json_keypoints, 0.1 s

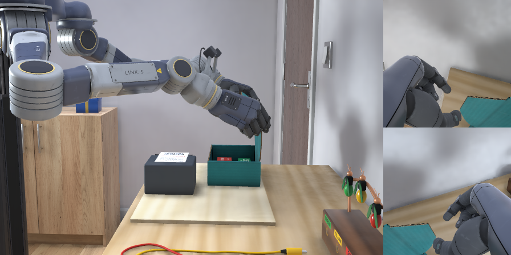R 623 -196 174, 39 64 -67, 86 -52 0, 17, tips 15 24 124, 15 70 126, 7 43 74, -10 40 66, -21 39 60. L 636 159 173, 33 -66 -67, -89 -45 0, 17, tips 15 -24 125, 16 -69 125, 6 -43 74, -10 -40 66, -21 -39 59. Base. Camera 524 -1268 347, -5 99 -16, 100 5 0
{"right": {"points": [576.4, -271.9, 254.7, 606.7, -186.0, 174.4, 638.6, -205.2, 174.5], "thumb": [15.0, 24.2, 124.3], "index": [15.4, 69.6, 125.6], "middle": [6.7, 43.1, 73.9], "ring": [-9.7, 40.4, 66.1], "little": [-20.9, 39.1, 60.0]}, "left": {"points": [596.3, 238.2, 253.5, 619.9, 150.7, 172.7, 652.8, 167.4, 172.7], "thumb": [15.3, -24.4, 124.7], "index": [15.6, -69.2, 125.3], "middle": [6.4, -43.3, 74.0], "ring": [-9.7, -40.3, 66.1], "little": [-21.5, -38.8, 59.5]}, "base": [0.0, 0.0, 0.000]}

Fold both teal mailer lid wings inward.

{"right": {"points": [580.6, -262.2, 250.1, 612.3, -177.5, 169.7, 639.8, -193.7, 169.8], "thumb": [15.0, 27.2, 124.3], "index": [15.4, 66.6, 125.6], "middle": [6.6, 43.5, 73.2], "little": [-20.9, 39.1, 59.0]}, "left": {"points": [600.5, 228.8, 249.6, 625.6, 142.1, 169.0, 653.9, 155.9, 169.2], "thumb": [15.3, -27.4, 124.7], "index": [15.5, -67.2, 125.3], "middle": [6.3, -43.4, 73.6], "ring": [-9.7, -40.4, 66.2], "little": [-21.3, -38.8, 59.5]}, "base": [0.0, -0.1, 0.000]}
